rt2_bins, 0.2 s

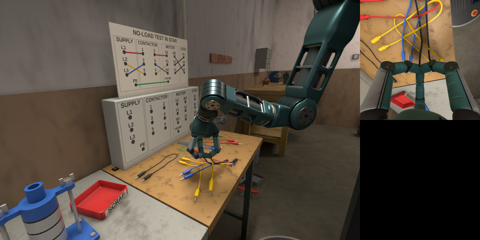R 393 192 94, 8 -1 -100, -63 78 -5, 0, tips 0 -7 136, 6 3 136, -7 4 136. Base. Camera 147 667 381, 55 -79 -27, -82 -57 -4

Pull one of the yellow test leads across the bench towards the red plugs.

0 130 130 164 124 113 149 255 128 128 128 128 128 128 128 128 128 128 128 128
